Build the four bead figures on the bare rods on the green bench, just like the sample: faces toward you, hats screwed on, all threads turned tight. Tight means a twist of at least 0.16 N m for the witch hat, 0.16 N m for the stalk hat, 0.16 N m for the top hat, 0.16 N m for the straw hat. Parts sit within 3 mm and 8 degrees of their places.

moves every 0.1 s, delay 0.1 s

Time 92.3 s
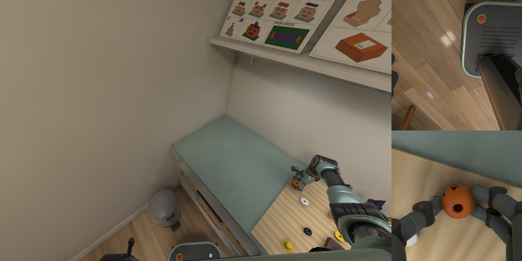C544 R649695335500600500551500586027t500478645i512522646m488521646e609607272 L436702248500600500600500505126t500575645i512426647m488426647e438609176

Rt500516494i500485496
Ri500486496m500489497
Rt500515495
Rt500514495
R497492500500499500500i500487496m500490497
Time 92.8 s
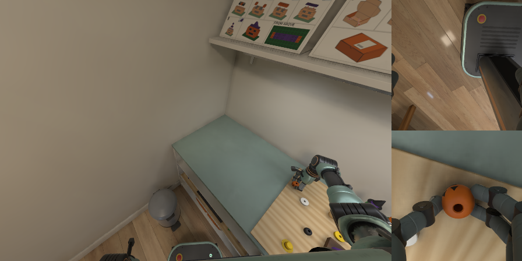C544 R649695335500600500551500586026t500478645i512522647m488521646e609607272 L436702248500600500600500505126t500575645i512426647m488426647e438609176

R495479500500496500500
R488469500500487500500t500513495
R476465501500473500500
R468464501500464500500
R465464502500461500500
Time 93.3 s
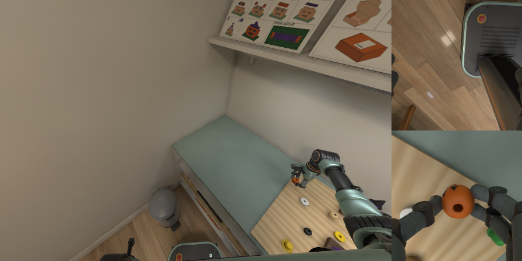C544 R641682336500600500525500597027t500478645i512522647m488521646e614607264 L436702248500600500600500505126t500575645i512426647m488426647e437609177

R465463503500460500500
R465463503500460501500
R465464503499460501500
R465464503499460500500
R469468503500465500500
